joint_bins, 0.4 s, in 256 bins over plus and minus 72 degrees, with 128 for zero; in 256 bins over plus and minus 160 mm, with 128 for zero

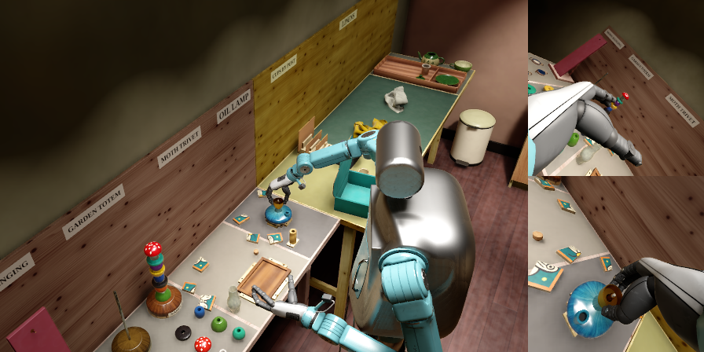R joints 22 70 -43 81 68 -29 10, 455 -503 104, -1 2 -100, 100 -1 -1, 35, tips 15 21 124, 25 72 125, 5 71 125. L joints -23 14 -14 128 27 -6 71, 386 102 296, 51 -86 7, -86 -51 0, 96, tips 15 12 123, 21 -106 124, 4 -106 125. Torso joints 409. Base. Camera 237 1050 1458, 14 -78 -61, -99 -17 -1

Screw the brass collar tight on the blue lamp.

111 105 163 142 60 77 212 55 128 128 128 128 128 128 128 128 128 128 128 128 128 128 128 128 255 128 128 128 128 128 128 128 128 128 129 128 128 128
